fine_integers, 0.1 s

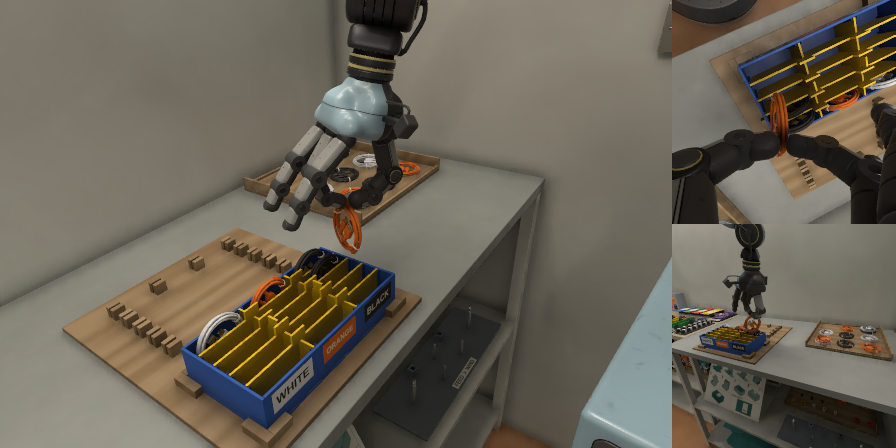R 554 33 1028, 8 22 -97, 32 92 24, 4, tips 0 -16 158, 30 96 176, 0 12 160, -30 99 174. Base. Camera 136 476 1339, 62 -62 -49, -73 -68 -5
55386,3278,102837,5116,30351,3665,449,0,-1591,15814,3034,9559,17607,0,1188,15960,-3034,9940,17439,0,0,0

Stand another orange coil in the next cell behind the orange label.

55391,5570,103571,7820,29552,3550,0,0,-918,15405,3034,9462,17653,0,188,15460,-3034,9622,17556,-3,1,1
